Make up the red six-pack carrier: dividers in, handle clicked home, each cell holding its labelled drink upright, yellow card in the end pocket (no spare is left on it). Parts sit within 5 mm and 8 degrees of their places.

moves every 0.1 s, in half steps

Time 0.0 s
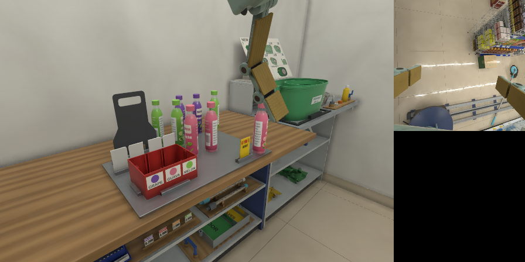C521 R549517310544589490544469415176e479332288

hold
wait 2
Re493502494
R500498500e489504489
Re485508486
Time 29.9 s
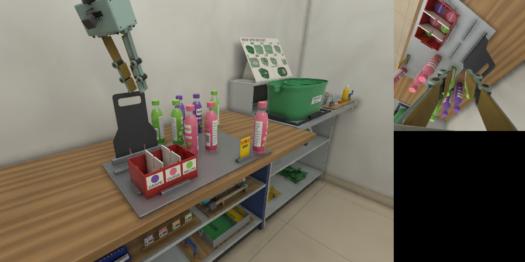C521 R453520419519594528411505545035e426382294

R462476535500540500500
R461480537500540500500
R463490536501538498500
R464498534501534498500
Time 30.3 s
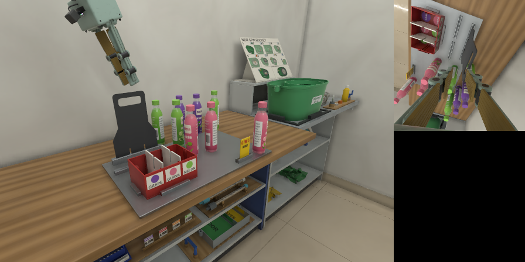C521 R446516426526594522425505566035e421386302

R470512525501526498500
R481522518500518500500
R490520508
R499510504502502501500
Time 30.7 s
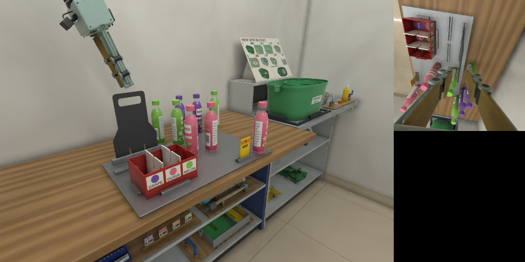C521 R441519431530594516438506578035e418390309

hold
hold
R502516501
R504532499
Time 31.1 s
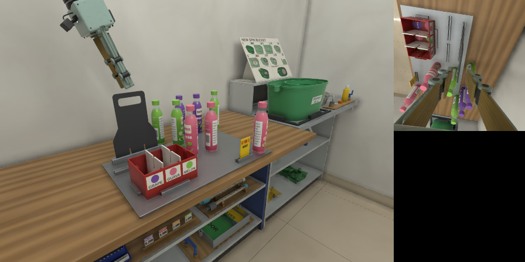C521 R441519430530594517438505578035e418390309

R504548499
R502550499
R501544498
R501538498
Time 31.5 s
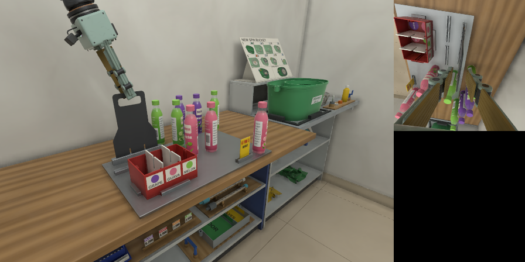C521 R442529430530594517438506578035e418392313

R501520498
hold
hold
R500498500500500500465
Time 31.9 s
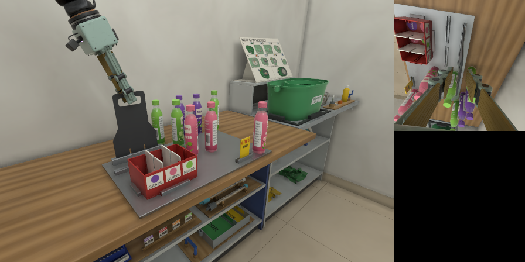C521 R442532430530594517438505578035e418392314

hold
hold
hold
hold
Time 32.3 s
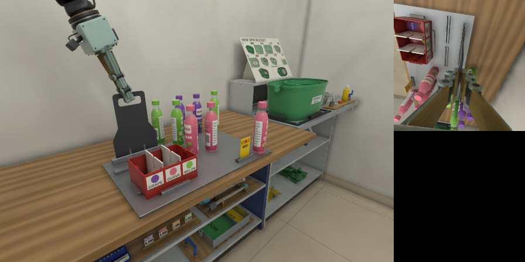C521 R442532430530594517438505578003e418392314

hold
R500498500
R499480502
R499458502
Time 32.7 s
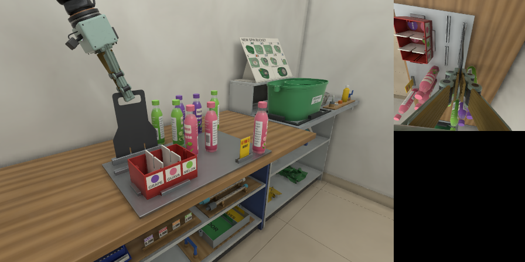C521 R442530430530594517438506578002e418392313

R500434500
R503422495
R519418474
R535420454502500501500
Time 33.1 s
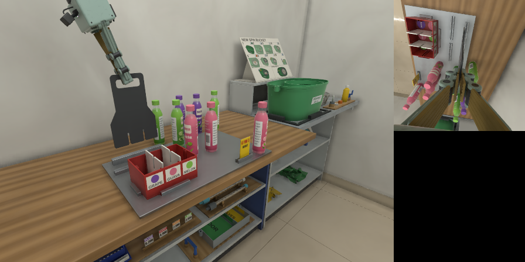C521 R444514427530594517438505578002e419388306

R551432435503500503500
R560444425
R565456418499500502500
R566466416
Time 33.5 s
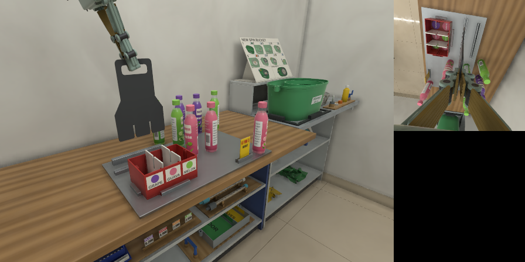C521 R457503412527594521437501578002e423380287

R567476414500502500500
R567484414
R566494416500502500500
R560508425
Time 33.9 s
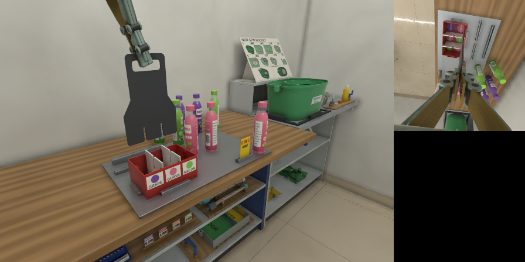C521 R468500396526594522437499578002e427374271

R543522447
R525530469
R509522488
R502510499498500499500
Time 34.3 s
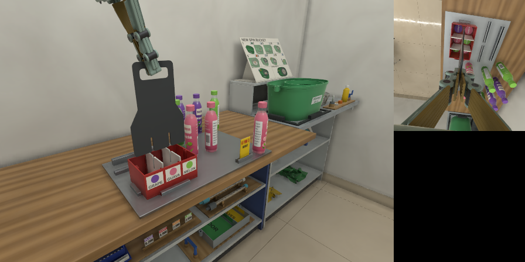C521 R475505388527594521438500578002e428374267

hold
hold
R500514500
R501526498
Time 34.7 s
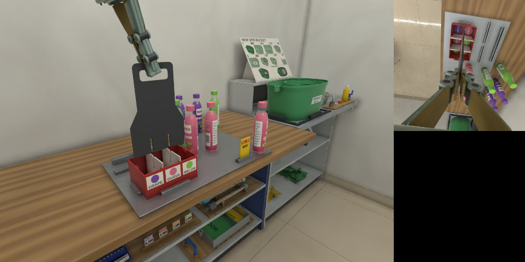C521 R475506388526594521438500578002e428374268

R500532500
R499526498
R498524499
R500528500
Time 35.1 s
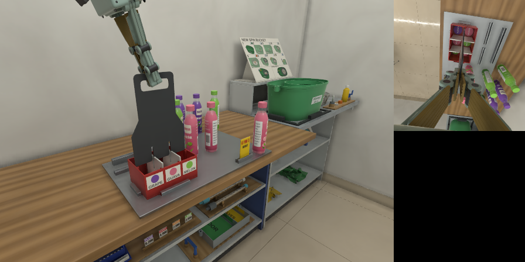C521 R475512388527594521438500578002e429374270

R500532500
R500540500
R498546499
R500552500
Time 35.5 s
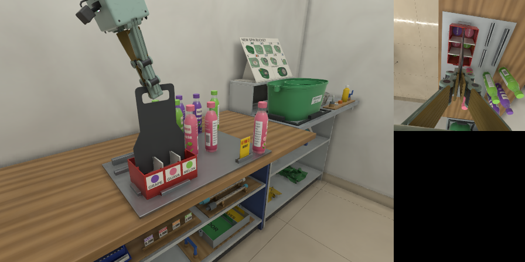C521 R475520388527594521438500578002e430376274

R500550500
R501544498500500500500
R500534500
R500522500
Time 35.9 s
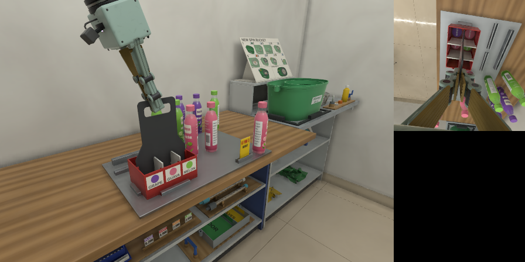C521 R475530388527594521438500578002e431377280

R498510499
R499504498
hold
hold
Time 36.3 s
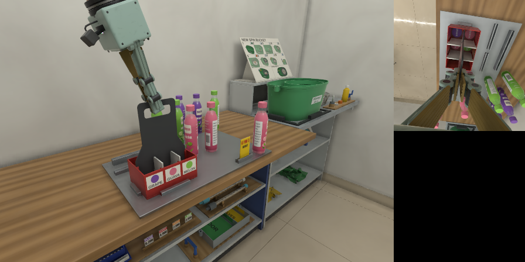C521 R475531388527594522438500578002e431378280

hold
R500496500
R500492500
R500490500
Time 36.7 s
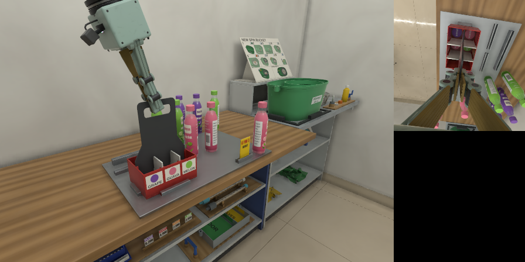C521 R475530388526594521438500578002e431378280

hold
hold
hold
hold
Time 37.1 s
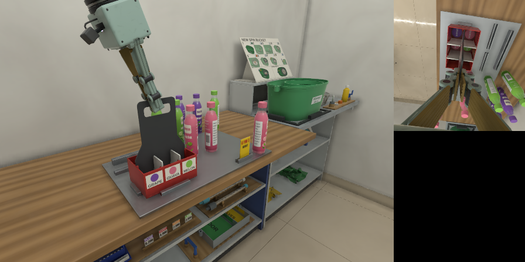C521 R475530388527594521438500578002e431377280

hold
hold
hold
R500504500
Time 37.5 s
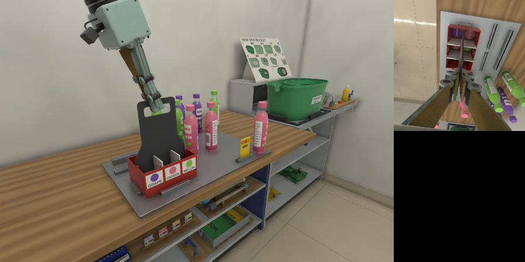C521 R475530388527594521438500578002e431377280

R500510500500500500526
hold
hold
hold
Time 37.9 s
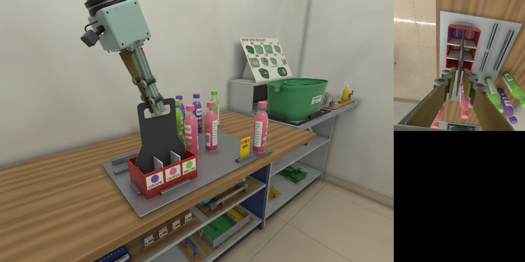C521 R475531388527594521438500578019e431378281

hold
hold
hold
hold
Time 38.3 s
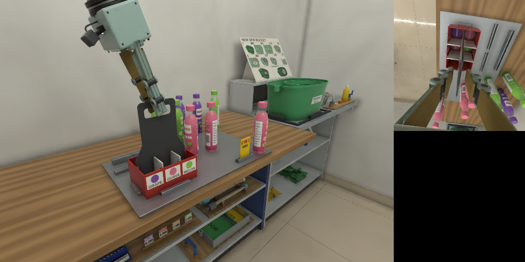C521 R475531388527594521438500578032e431378281

hold
hold
R500480500
R500456500500500500524
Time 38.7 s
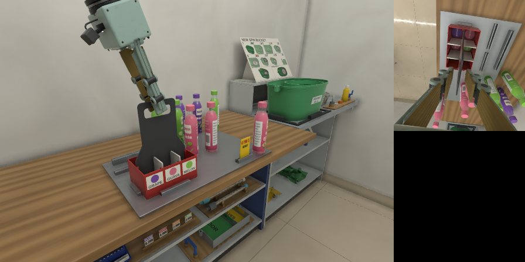C521 R475529388527594521438500578032e431377280

R500432500500498500500
R504428507500496500500
R511442522498486501500
R519460536496478501500
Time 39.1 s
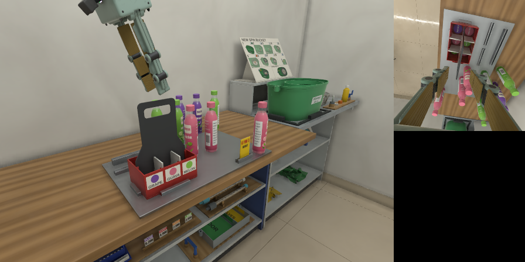C521 R476515391525594522433500574056e430375273

R526480548495468503500
R529492555495464503500
R532502558495462503500
R531510560496460501500
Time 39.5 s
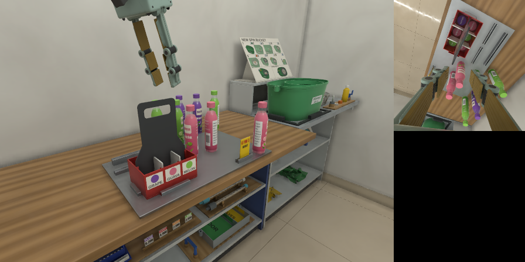C521 R482514402517596523416502554056e435378281

R532512556496460501500
R532514558498460501500
R532520558497460503500
R530522558498460501500
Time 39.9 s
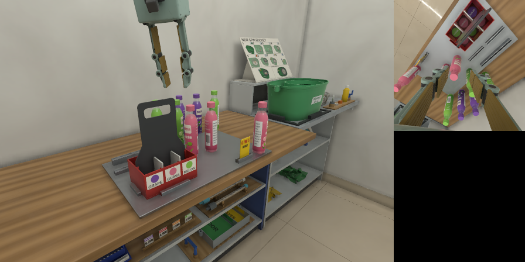C521 R488516413509597523405502531056e443384293

R530524558498462501500
R530526558498462501500
R531534556498462501500
R528540551498466501500
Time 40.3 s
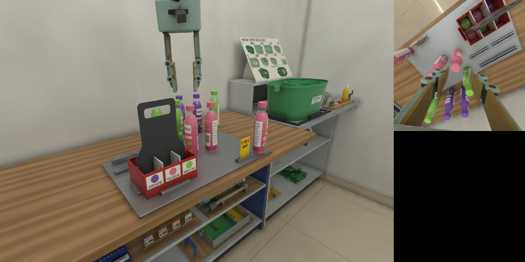C521 R494522424501598520400501504056e451392307

R521544537498476501500
R512542524500484500500
R506526510
R501508502
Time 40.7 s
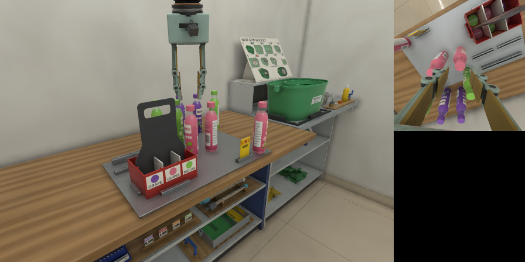C521 R497530430498598518400500490056e456399316

hold
hold
R501514498
R501528498
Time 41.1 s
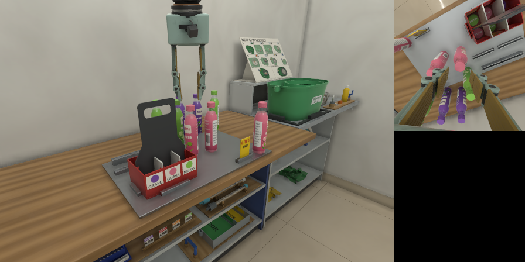C521 R497531430499598519400500491056e456398315

R500542500
R500544500
R500540500
R500532500
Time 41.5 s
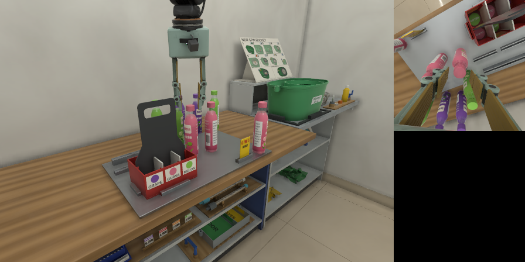C521 R497540430498598519400500491056e457401318

R500516500
hold
hold
R500498500500500500470
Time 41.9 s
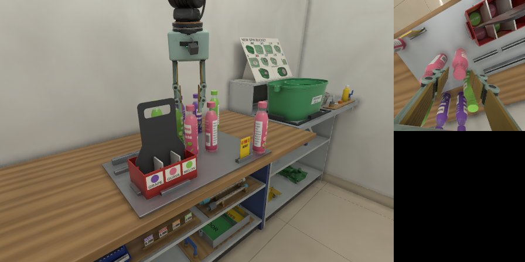C521 R497541430499598519400500491056e457401319

hold
hold
hold
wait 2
R500498500500500500494
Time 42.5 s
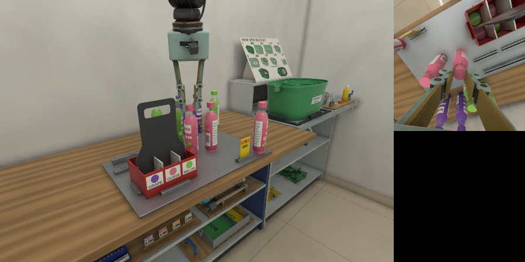C521 R497541430498598519400500491029e457401319

R500480500
R499456498
R490424491500496500500
R481408485502490501500
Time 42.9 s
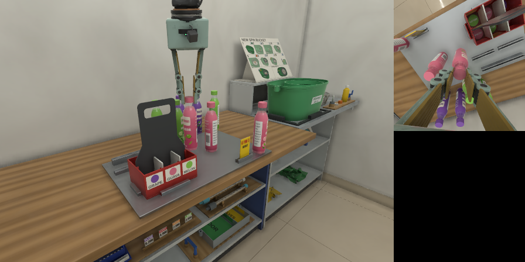C521 R496531429498598519401500489029e456399316

R465404470500482500500
R452412456500476500500
R439430442500472500500
R433446432499472502500
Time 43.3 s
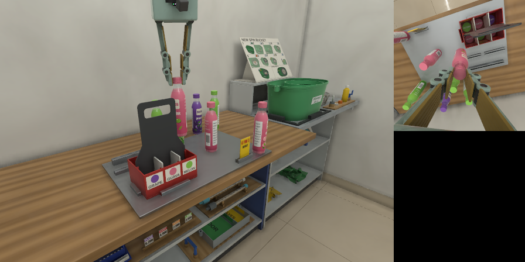C521 R487516421496598520403501475029e449389303

R429462427498470501500
R426472422495468503500
R422482419495468503500
R423492417495470503500
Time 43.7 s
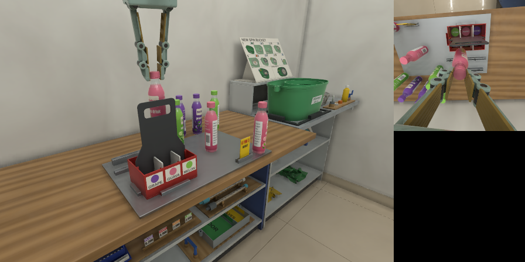C521 R472510406492598518411501455029e441381288

R429504417498470501500
R442516424498472501500
R461524444495480503500
R478530465495490503500
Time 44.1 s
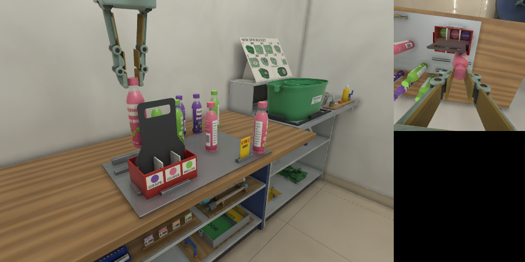C521 R460513390489598517421501439029e435377276

R493524486495496503500
R499510496498498501500
hold
hold
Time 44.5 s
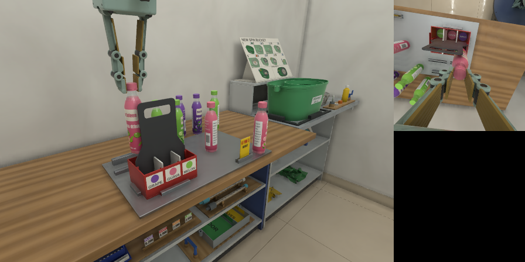C521 R459515389488598515422499438029e436377278

R500514492
R500530485
R501544490
R501548496
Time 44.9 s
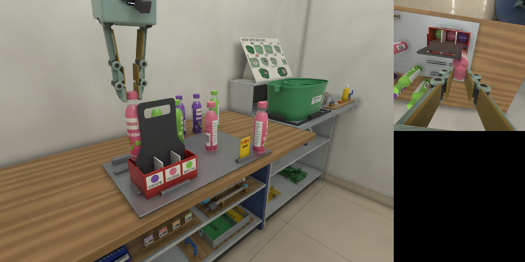C521 R459522387488598516422500438029e436377278

R500558500
R500564500
R501564498
R501556498
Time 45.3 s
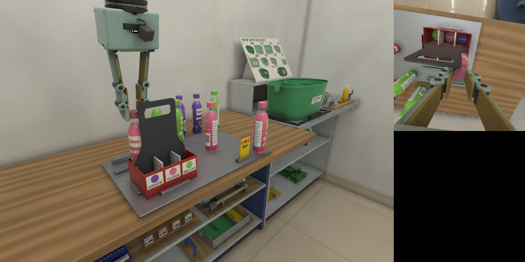C521 R459535387488598515422500438029e439380285

R501542498
R500526500
R500508500
R500504500501500498512
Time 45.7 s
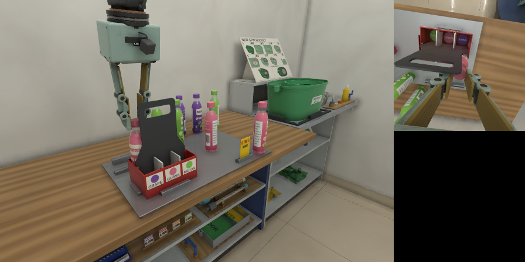C521 R459540387488598515422500438029e440382289

hold
R500502500500500500500
R500502500
hold
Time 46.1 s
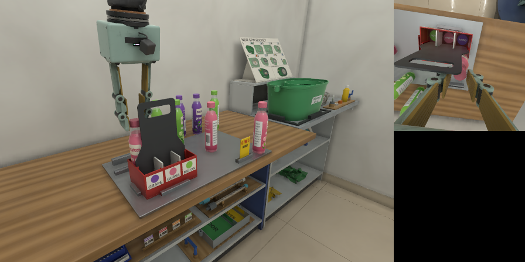C521 R459541387488598515422500438040e440382289

hold
hold
hold
hold
R500480500
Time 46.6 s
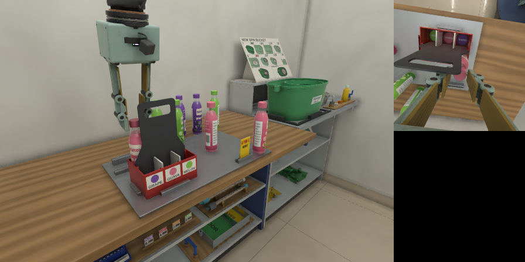C521 R459541387488598515422500438042e440382289

R500458500500500500515
R500440506
R499436518500502500500
R498444545500506500500
